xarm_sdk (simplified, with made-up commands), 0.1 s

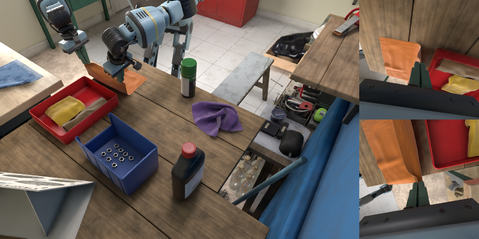R 574 -112 106, -5 18 -98, 96 -27 -10, 2. L 633 111 111, -16 -22 -96, 96 -26 -10, 2. Base. Camera 1273 636 750, -61 -25 -75, -37 93 -1
right.set_servo_cartesian([573.7, -112.1, 105.5, -174.1, -9.1, 73.5])
right.set_gripper_position(14)
left.set_servo_cartesian([632.5, 110.6, 110.6, -174.1, 14.5, 76.1])
left.set_gripper_position(12)
base.move(0.0, 0.0, 0.0)

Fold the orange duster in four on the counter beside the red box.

right.set_servo_cartesian([577.2, -112.8, 102.5, -174.4, -9.1, 73.6])
right.set_gripper_position(0)
left.set_servo_cartesian([636.0, 109.8, 107.6, -174.4, 14.5, 76.1])
left.set_gripper_position(6)
base.move(0.0, -0.1, 0.0)
